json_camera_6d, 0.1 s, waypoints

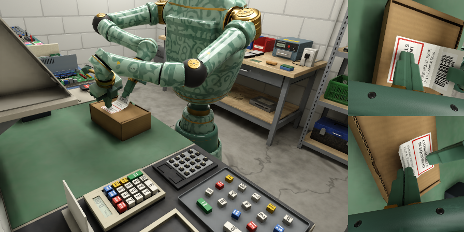R -198 -85 971, -44 90 2, -53 -24 -81, 0. L -257 -46 930, -14 61 78, 67 -52 52, 0. Base. Camera 504, 5 -88 -47
{"right": {"position": [-0.198, -0.085, 0.971], "rotation": [0.725, 0.364, -0.585, -0.534, -0.239, -0.811], "gripper": 0.000}, "left": {"position": [-0.257, -0.046, 0.930], "rotation": [-0.725, -0.601, 0.336, 0.674, -0.521, 0.523], "gripper": 0.000}, "base": [0.000, 0.000, 0.000]}

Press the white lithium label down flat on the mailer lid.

{"right": {"position": [-0.197, -0.085, 0.971], "rotation": [0.725, 0.365, -0.584, -0.534, -0.238, -0.811], "gripper": 0.000}, "left": {"position": [-0.257, -0.037, 0.935], "rotation": [-0.724, -0.603, 0.335, 0.674, -0.517, 0.527], "gripper": 0.000}, "base": [0.000, 0.000, 0.000]}
